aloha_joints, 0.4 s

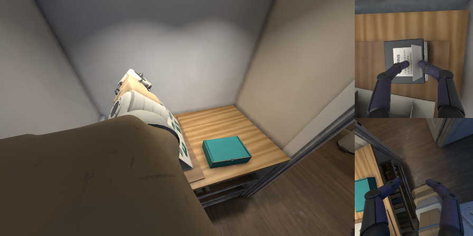R joints 113 -1 -99 104 -84 -4 -48, 408 -54 316, 42 -3 -91, -42 -89 -17, 54, tips 0 -36 146, 0 34 146. L joints -43 82 -7 35 -72 22 -55, -76 728 113, -37 -12 -92, -3 99 -11, 19, tips 0 18 146, 0 -18 147. Torso joints 631. Base. Head 72 41. Camera 41 85 688, 24 71 -66, 95 -32 0
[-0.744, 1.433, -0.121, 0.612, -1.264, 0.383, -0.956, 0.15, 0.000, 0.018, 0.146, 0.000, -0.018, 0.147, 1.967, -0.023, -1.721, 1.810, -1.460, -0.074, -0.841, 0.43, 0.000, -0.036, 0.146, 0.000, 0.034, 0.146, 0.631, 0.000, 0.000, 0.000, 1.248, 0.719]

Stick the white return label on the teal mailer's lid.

[-0.706, 1.525, -0.495, 0.727, -0.996, 0.626, -0.701, 0.00, 0.000, 0.009, 0.143, 0.000, -0.005, 0.142, 1.970, -0.023, -1.719, 1.810, -1.461, -0.071, -0.842, 0.43, 0.000, -0.036, 0.146, 0.000, 0.035, 0.147, 0.630, 0.000, 0.000, 0.000, 1.248, 0.719]
